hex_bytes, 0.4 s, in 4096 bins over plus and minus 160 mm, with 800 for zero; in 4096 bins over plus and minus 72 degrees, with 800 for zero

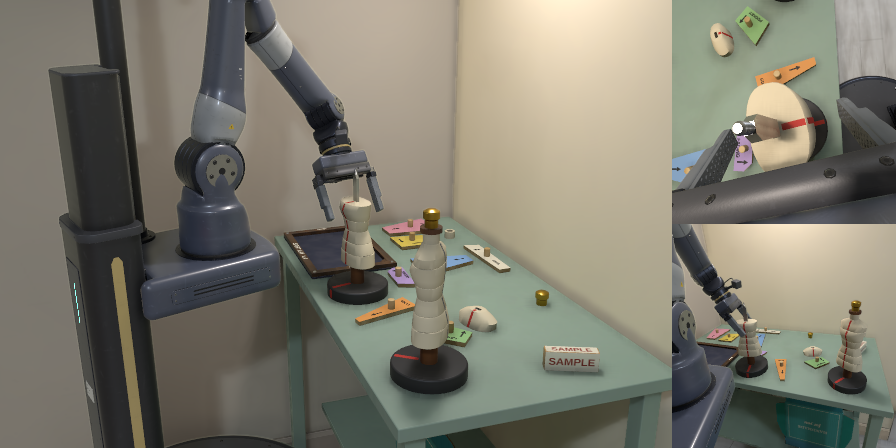R 28 449 1454, 26 85 -46, -87 0 -49, 109. Base. Camera 638, -1 31 95, 100 2 0

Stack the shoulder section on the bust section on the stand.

96E7DD68E8497ED781036800800800
